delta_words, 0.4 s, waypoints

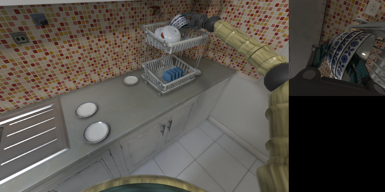R 288 163 1016, -56 4 83, 2 100 -3, 61. Base. Camera 1495, 0 67 74, 100 0 0

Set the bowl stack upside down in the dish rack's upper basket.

R right 8 down 12 near 4 tipnear 7 tipright 5 open 6 B500500500
